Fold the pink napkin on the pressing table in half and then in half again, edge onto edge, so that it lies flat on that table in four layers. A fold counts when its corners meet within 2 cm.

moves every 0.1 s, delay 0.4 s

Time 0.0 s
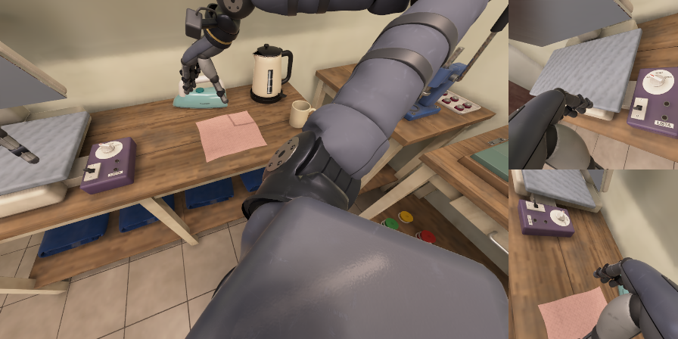C553 R469561358500600500409500542096t515488623i521606624m504606625r487607622l472604602e571508335 L384561307500600500591500458096t515512623i521394624m504394625r487393622l472396602e404526216

hold
R500498500 L500498500
R500492500e500492500 L500492500e500492500
R500484499e500483500 L500484500e500483500
R500478499e500479500 L500477499e500478500
R500474499e500479500 L500474499e501477500
R500475500e500479500 L500475500e501478500
R500479500e500479500 L500479500e500480500
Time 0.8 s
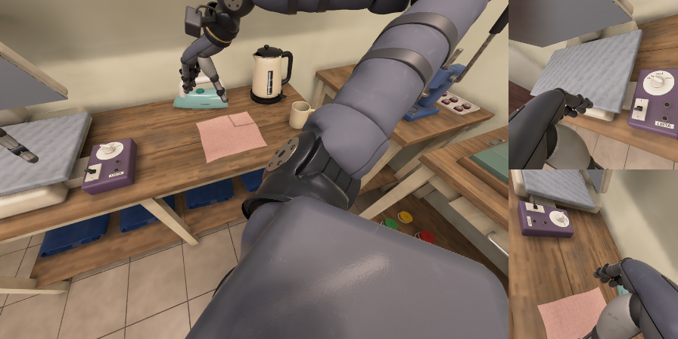C553 R469560358500600500409500542096t515488623i521606624m504606625r487607622l472604602e571510335 L384560307500600500591500458096t515512623i521394624m504394625r487393622l472396602e404527216

R500480500e500480500 L500481500e500480500
R500480500e500480500 L500480500e500480500
R500480500e500480500 L500480500e500480500
R500481500e500480500 L500481499e500481500
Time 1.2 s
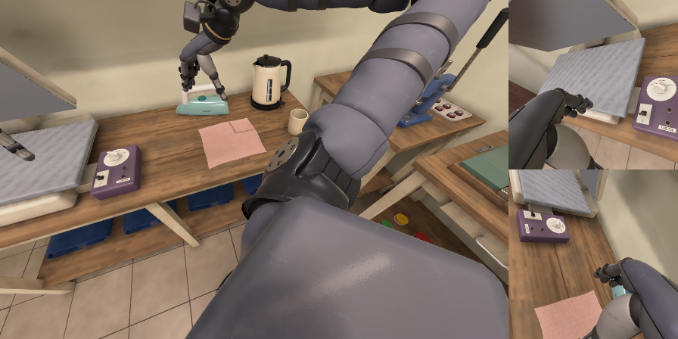C553 R469559358500600500409500542096t515488623i521606624m504606625r487607622l472604602e571510335 L384559307500600500591500458096t515512623i521394624m504394625r487393622l472396602e404526216

R500484500e500481500 L500484500e499482499
R500490500e500484501 L500490500e498486499
R500496500
hold
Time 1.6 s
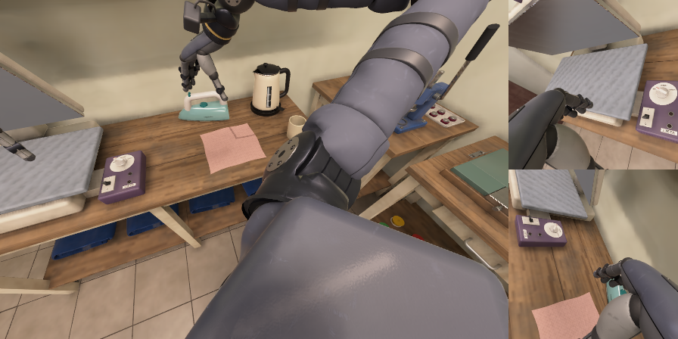C553 R469559358500600500409500542096t515488623i521606624m504606625r487607622l472604602e571509335 L384559307500600500591500458096t515512623i521394624m504394625r487393622l472396602e404526217

hold
hold
hold
hold
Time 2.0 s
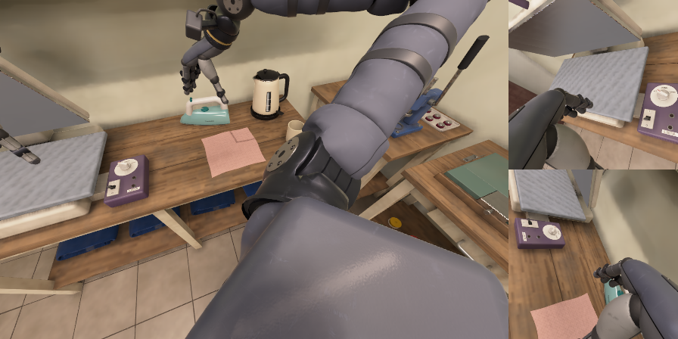C553 R469561358500600500409500542096t515488623i521606624m504606625r487607622l472604602e570509336 L384561307500600500591500458096t515512623i521394624m504394625r487393622l472396602e403526216

L503502501501500498500
L507508505504499494500
L512515508507499490500e496509498
L519520511510498485500e495511498
L526523513512496480500e493518496
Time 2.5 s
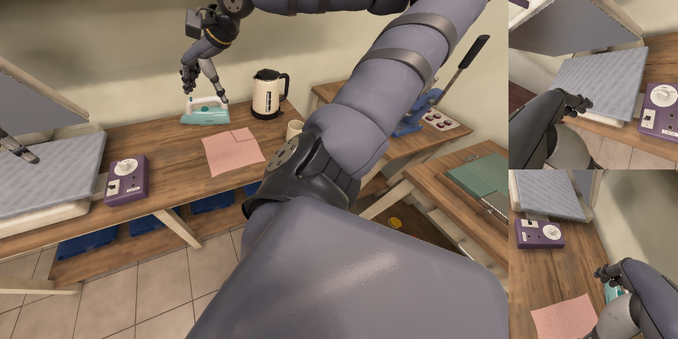C553 R469561358500600500409500542096t515488623i521606624m504606625r487607622l472604602e571509336 L384561307500600500591500458096t515512623i521394624m504394625r487393622l472396602e404526216

L533525515514495474500e492522497
L540526517515493468500e492526494
L544523516515489463500e492531494
L547517514514486457500e492534491
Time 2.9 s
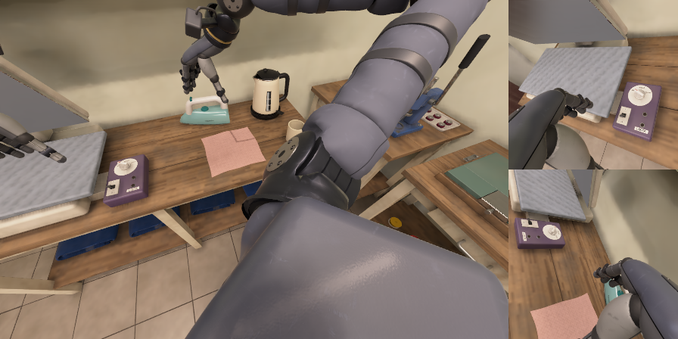C553 R469561358500600500409500542096t515488623i521606624m504606625r487607622l472604602e571509336 L392568312519597513591488460096t515512623i521394624m504394625r487393622l472396602e402530215

L548510512513483451500e492539488
L546504509510481446500e495543487
R500500499 L541497506507479442500e497543486
L532492503503477438500e499543483
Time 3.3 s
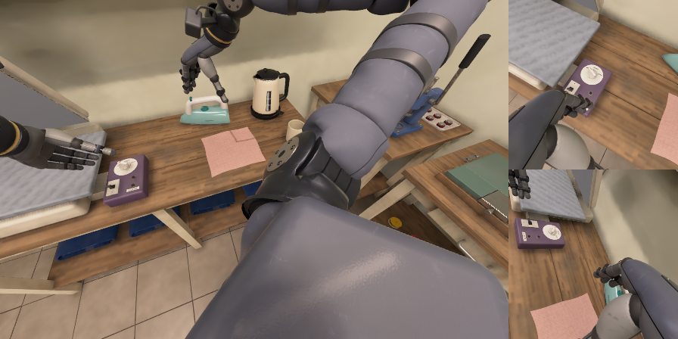C553 R469560358500600500409500542096t515488623i521606624m504606625r487607622l472604602e571509336 L412577320559571538580452466096t515512623i521394624m504394625r487393622l472396602e399541213

L521490500498477433500e502545482
L509489497494478430500e505545481
L499494494491479429500e508546479
L490501491489481428500e511545477
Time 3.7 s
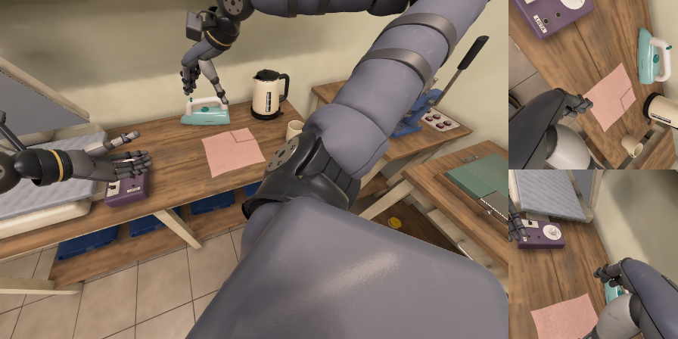C553 R469561358500600500409500542096t515488623i521606624m504606625r487607622l472604602e571508336 L432576325575503566528408473096t515512623i521394624m504394625r487393622l472396602e396559208

L485510489487483427500e514543476
L482519487486484428500e517541476
L482527484485486430500e518538476
L484533482486487433500
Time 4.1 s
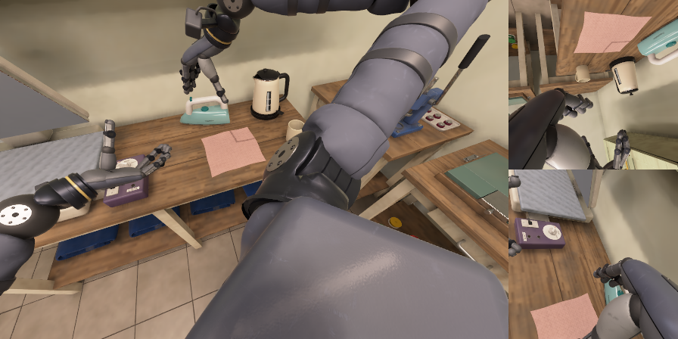C553 R469561358500600500409500542096t515488623i521606624m504606625r487607622l472604602e571509336 L432570324520456587438425477096t515512623i521394624m504394625r487393622l472396602e398578199

L488538481487488437500
L493540480488489441500
L498540479488490446500
L503539479489491451500e517517480
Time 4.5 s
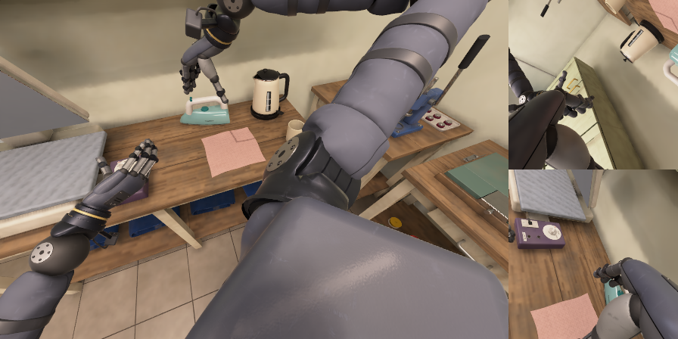C553 R469561358500600500409500542096t515488623i521606624m504606625r487607622l472604602e571508336 L422581318462488592408512464096t515512623i521394624m504394625r487393622l472396602e405595189

L506535481491491457500e516514483
L507530483492492464500
L508525485493493470500
L508520487494495477500
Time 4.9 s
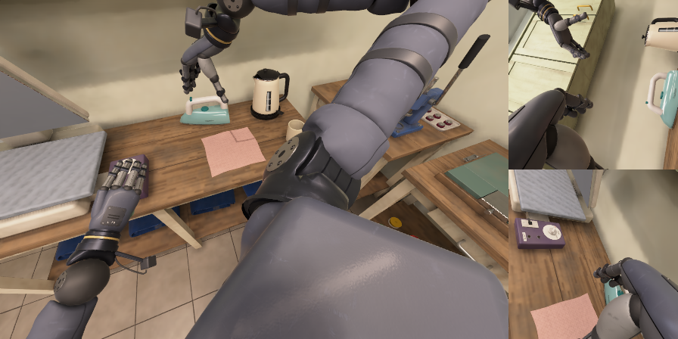C553 R469560358500600500409500542096t515488623i521606624m504606625r487607622l472604602e571509336 L420601309461542582454569443096t515512623i521394624m504394625r487393622l472396602e414607179

L506514491495496484500
L503508495497498491500e501501496
L501503498499499496500e499499498
hold
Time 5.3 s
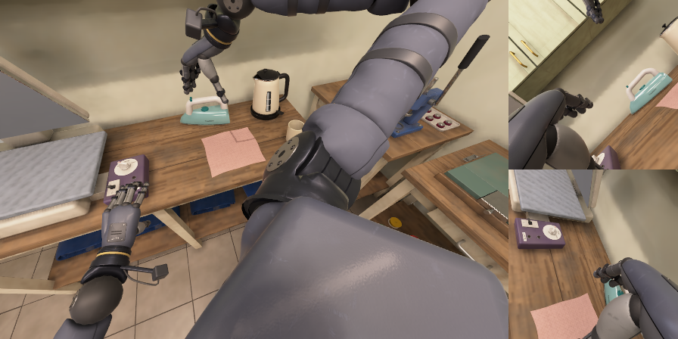C553 R469561358500600500409500542096t515488623i521606624m504606625r487607622l472604602e571509336 L424615301482566573501574433096t515512623i521394624m504394625r487393622l472396602e421613172

hold
hold
R500503507500498500500t500505501i500495501m500495500r500495500l500497502 L500502500500502500500t500494501i500506501m500507500r500507500l500505503
R500508514500495500500 L500505500500504500500t500489501i500512501m500512500r500512500l500509505
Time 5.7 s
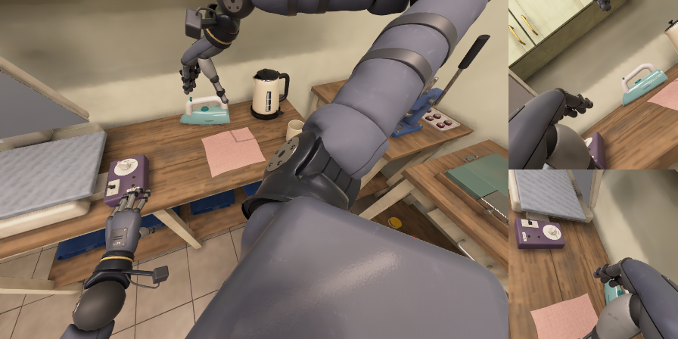C553 R469561358500600500409500542096t515488623i521606624m504606625r487607622l472604602e571509336 L425618299488571570512571430096t515512623i521394624m504394625r487393622l472396602e422614170

R500523522500493500500t500504501i500495501m500495500r500495500l500497502 L500511501500505500500t500488501i500513501m500512500r500512500l501509504
R500538526500492500500t500505501m500499500l500498501 L500515502500507500500t500487500i500512500m500512500r500512500l501510504
R501546523500492500500t500510502i500495501m500498500 L499517501500507500500t500488500i500511500m500512500r500512500l500508503
R501549518500492500500t500503501i500499500m500499500r500499500 L499517500500507500500t500488500i500511500m500512500r500512500l500513502
R500550513501491500500t500498499 L499517499500507500500t500487500i500511500m500512500r500512500l500514501
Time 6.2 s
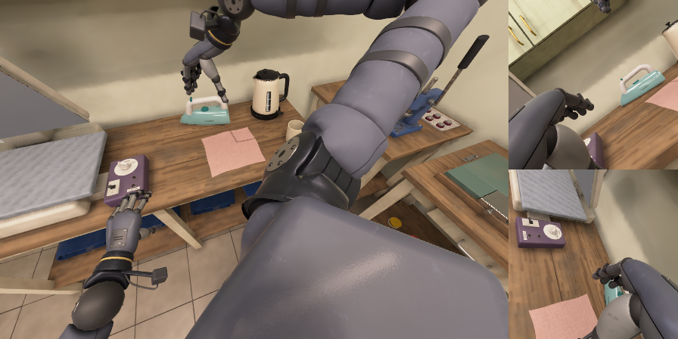C553 R469562361500600500408500538095t515492624i521601625m504603625r488603622l472602604e570511338 L426619299490571570510571430091t515506624i521401626m504400625r488400622l472400605e421613170

R500551511501491500500t500495499i500502499m500499500 L499517500500507500500t500497500i500501500m500501500r500506500l500506500
R500552509501492500500 L499517501500507500500t501483498i500508499m500504499r500505500l500503500
R500552508500492501500i500501500 L499517501500507500500t500498500i500505500m500505500r500504500l500502500
R500552507500491501500 L500517500500507500500t500497500i500505500m500505500
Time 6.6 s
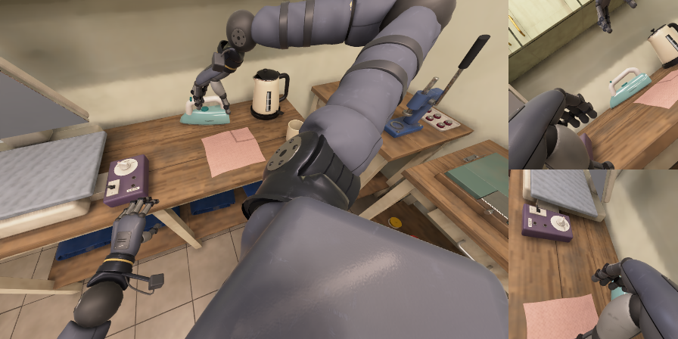C553 R469582370500600499404500527084t515499626i521597626m504600625r488601622l472600605e569522345 L426626300498571571503571429060t515491624i521416626m504416625r488415622l472413609e418610169

R500551505501491500500 L500516500500507500500t499500500m500500501
R501552503501492500500 L499517500500507500500t500501500m500501500
R501551503500492500500 L499517500500507500500
R500547502500491500500 L499515500500507500500
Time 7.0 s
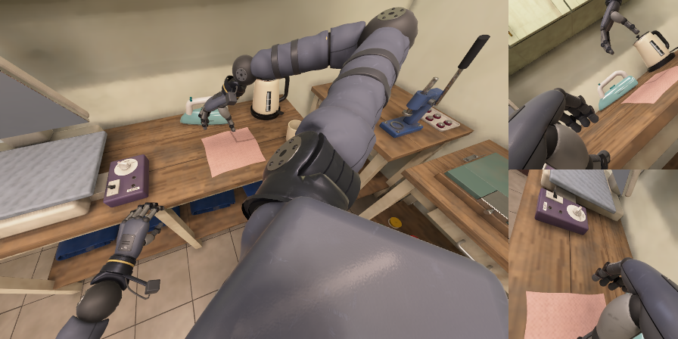C553 R469605375500600500401500513090t515494625i521599625m504599625r488600622l472600605e565531352 L426634300505571571495571429039t516478624i521425625m504422625r488423622l472422610e414606171

R500540501500492500500 L499513500500507500500
R500528501501493500500 L499509500500506500500
R500516500501494500500 L500505499500504500500
R501507499 L500502499
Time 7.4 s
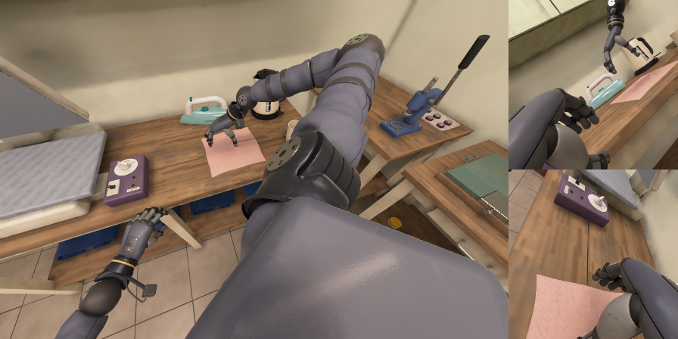C553 R469628377500600500400500500090t515494625i521600625m504599625r488600622l472600605e560542357 L426641300512570570487571431040t515480624i521426625m504425625r488425622l472423610e411604174

hold
R500499500
hold
hold
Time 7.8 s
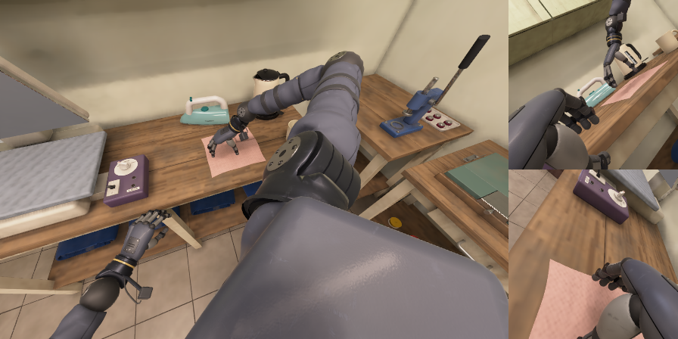C553 R469641377500600500401500489090t515494625i521600625m504599625r488600622l472600605e555550360 L426646300519570569481571432040t515480624i521426625m504425625r488425622l472423610e409601178

hold
R500509501
R500519502
R501520501
R501516501
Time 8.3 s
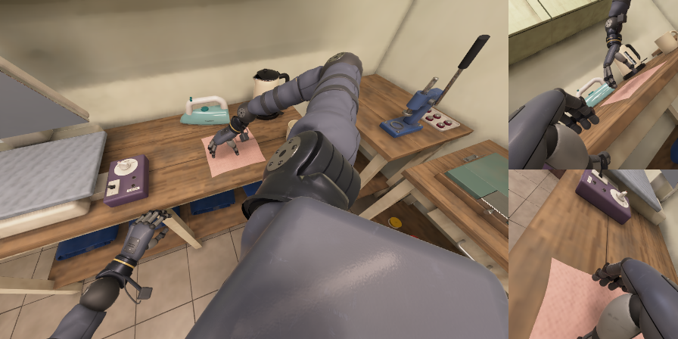C553 R469642377500600500401500488090t515494625i521600625m504599625r488600622l472600605e555550360 L426646300519570569481571432040t515480624i521426625m504425625r488425622l472423610e409601178

R500511500
R500507499
R500505499
R500504499
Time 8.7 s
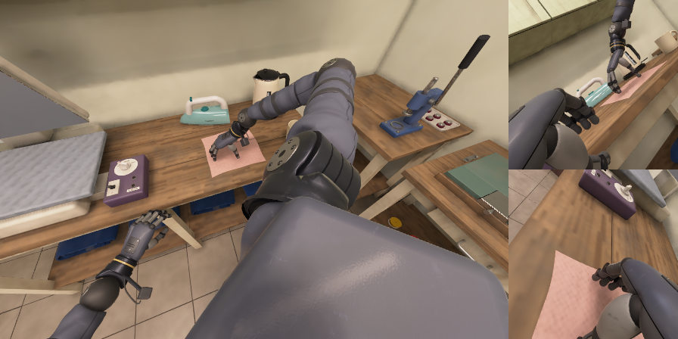C553 R469649377500600500401500488090t515494625i521600625m504599625r488600622l472600605e553553361 L426646300519570568481571432040t515480624i521426625m504425625r488425622l472423610e409601178

R498503498
R495503495
R490503490
R486503485t501502500m500502501
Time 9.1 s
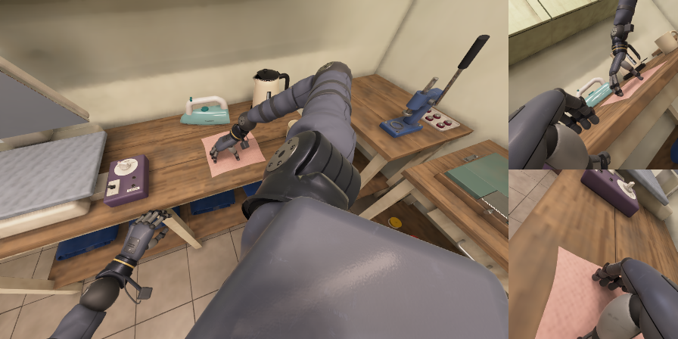C553 R469652378499600500401499488091t515494625i521600625m504599625r488600622l472600605e552555362 L426646300519570569481571432040t515480624i521426625m504425625r488425622l472423610e409601178

R483503481
R480503479t501503501m501503501
R479503479t501503500
R479503478499501499500
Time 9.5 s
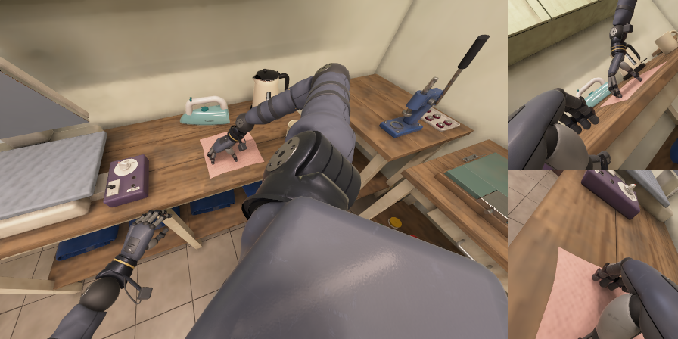C553 R466652375499600501401499489091t514492624i521600625m504598625r488600622l472600605e551556362 L426646300519570569481571432040t515480624i521426625m504425625r488425622l472423610e409601178

R480503478t501503500m501502500
R479503478
R479503478
R479503479t501500501m501501500
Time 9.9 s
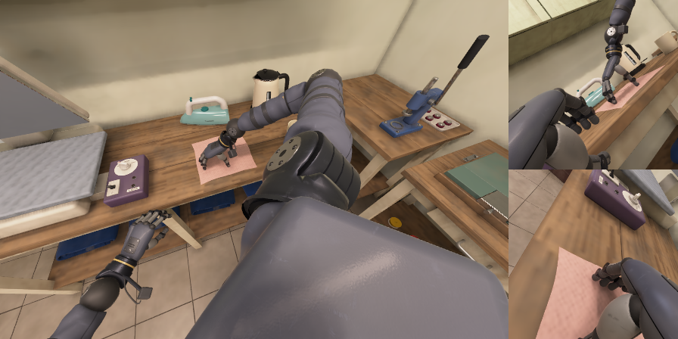C553 R458652367499600501401499489090t515494624i521600625m504599626r488600622l472600605e548560363 L426646300519570569481571432040t515480624i521426625m504425625r488425622l472423610e409601178

R479503478
R480503478
R480503479m501501500
R479503479
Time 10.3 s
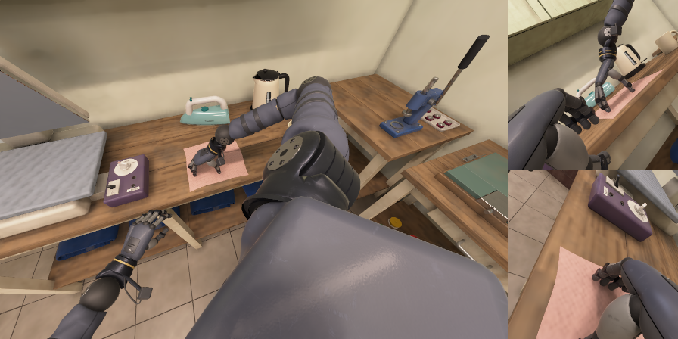C553 R449652358499600500401499490090t515495624i521600625m504600625r488600622l472600605e543565363 L426646300519570569481571432040t515480624i521426625m504425625r488425622l472423610e409601178

R479503478500501500500
R480503479
R482503481t502503501m501501501
R484503483
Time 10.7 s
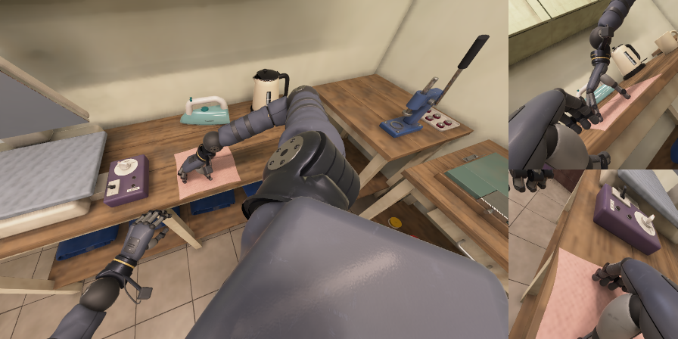C553 R440652349499600500401499490091t514493624i521600625m504600625r488600622l472600605e537571364 L426646300519570569481571432040t515480624i521426625m504425625r488425622l472423610e409601178

R488503488t502504501
R493503492m500501500
Rt501504501i500498500m499500500r500494500l500497501
Rt500508502i500495501m499498500l500495502
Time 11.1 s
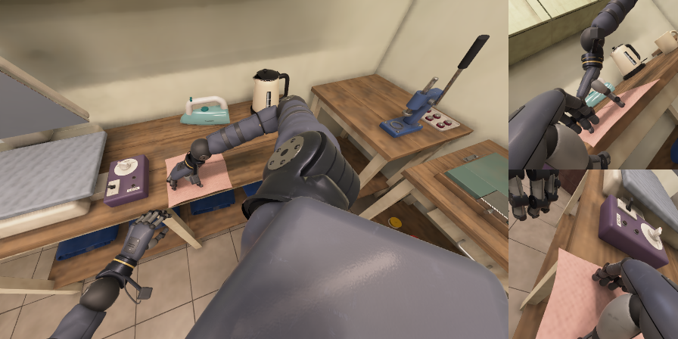C553 R431652340499600501400499491091t515493624i521600625m505599625r488600622l472600605e530578363 L426646300519570569481571432040t515480624i521426625m504425625r488425622l472423610e409601178

Rt500513502i500494501m500496500
Rt501511502
Rt501511501
Rt501507500r500499500l501499501
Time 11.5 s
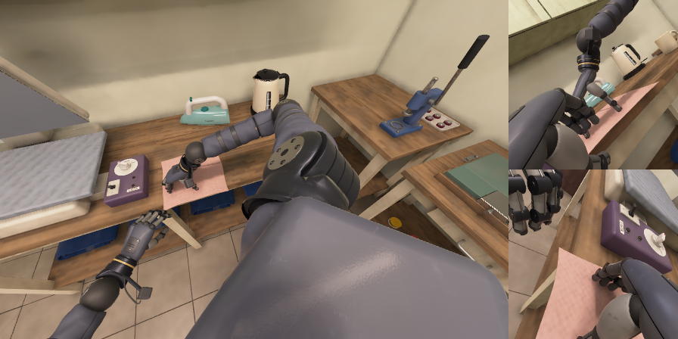C553 R429652338499600501400499491089t515494625i521598626m504599625r488597622l472598605e527580362 L426646300519570569481571432040t515480624i521426625m504425625r488425622l472423610e409601178

Rt501505500
Rt501502500r500498500l500498501
Rt501500500i500500499r500498500l500498501
R500501500t501510501i500495500m500497500
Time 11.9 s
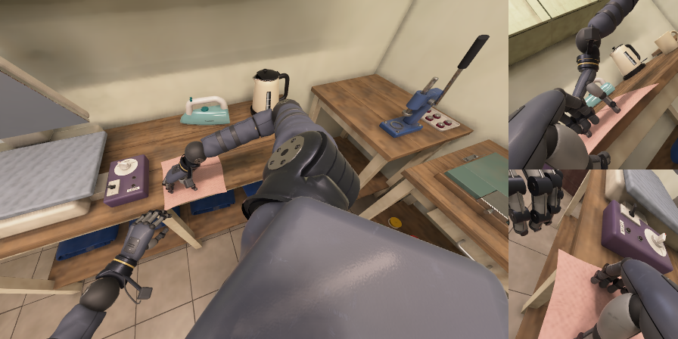C553 R429651337500600500400500490079t514501626i521594626m504596625r488594622l472595607e527580362 L426646300519570569481571432040t515480624i521426625m504425625r488425622l472423610e409601178

R500497500t502527499i500487500m500492500 L500501502
R502492500500503501500t503544494i499478500m500487500r500498500l500499501 L499501504
R504488500501507503500t503538491i499480498m500487499r500496500l500497501 L499502506
R510485498502511505500t503532486i500474494m500477497r500489500l500489501 L500503507
R519484497503514507500t498475503i501507500m500496500r500490500l500493501 L500503507
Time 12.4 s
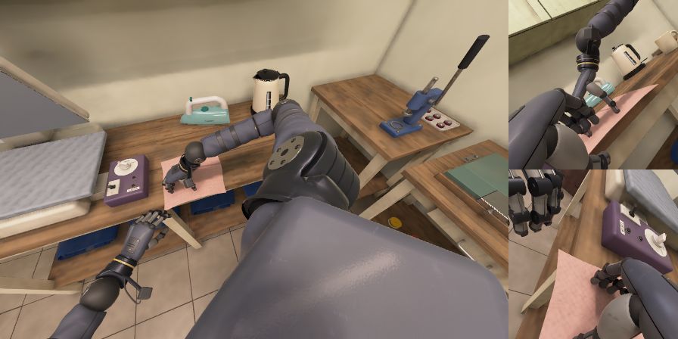C553 R429651337500600500400500490073t515505626i521591626m504594625r488592622l472593608e527580362 L426646300519570569481571432040t515480624i521426625m504425625r488425622l472423610e409601178

R521486497504514507500i501513501 L500503506
R512493498502508504500t497467507l500498500
L500500501
hold
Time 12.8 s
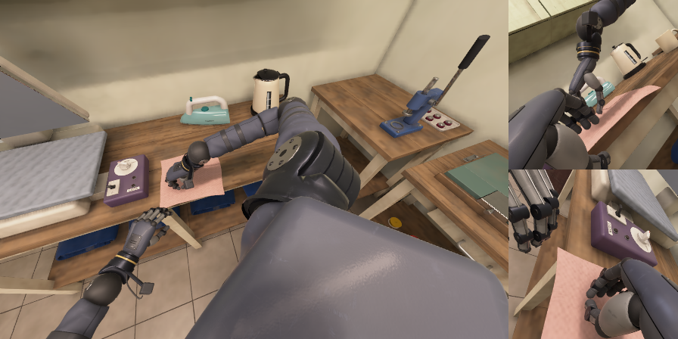C553 R432646337494600503400494503002t518551616i521562623m504573624r488585622l472585609e531579362 L425647303519570569481571432040t515480624i521426625m504425625r488425622l472423610e409602180

R500500500500500500500
hold
R503499499501502501500
R507498498501506503500 L500501501
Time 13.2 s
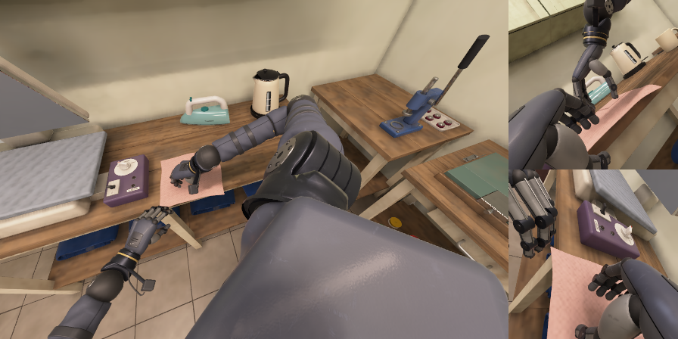C553 R436643336490599506401489513049t515515624i521579625m504579625r488580622l472582609e537577362 L425648304519570569481571432040t515480624i521426625m504425625r488425622l472423610e409602182

R514496497502510504500 L498502503
R521494496503513505500 L497503505
R524494494504515507500 L497502505
R525496494504515507500 L497502506
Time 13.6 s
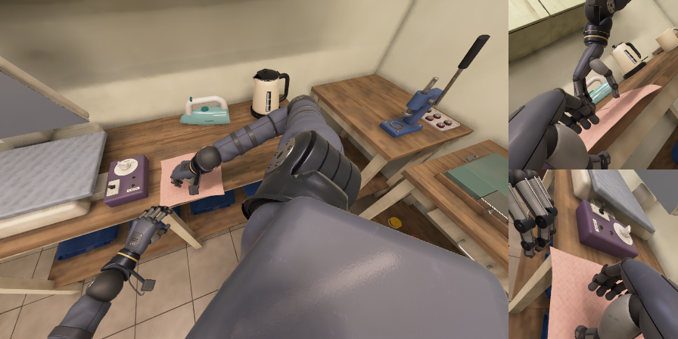C553 R437643336488599507402487515050t515514624i521579625m504579625r488580622l472582609e538577362 L425648304519570569481571432040t515480624i521426625m504425625r488425622l472423610e409602182

R525498494503515507500 L496503506
R525500494503515507500 L496503506
R524503494504515506500 L496503506500499500500
R524507494504515506500 L496503505
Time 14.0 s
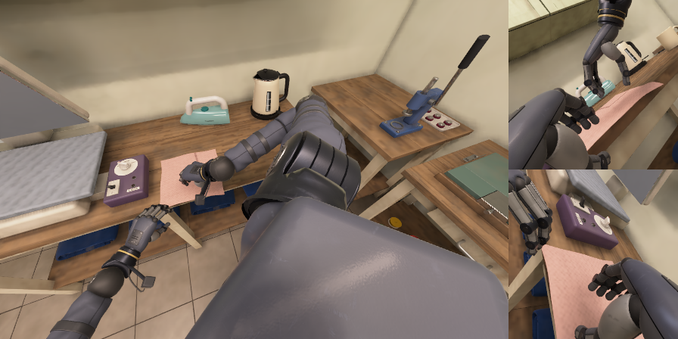C553 R446640335482597515409477534050t515514624i521579625m504579625r488580622l472582609e543576360 L424649306519570569481571432040t515480624i521426625m504425625r488425622l472423610e410602185

R522511495503515507500 L497503505
R519516496503515507500 L497503506
R514520498504515506500 L497503506
R509522500504515506500e497532482 L496503506
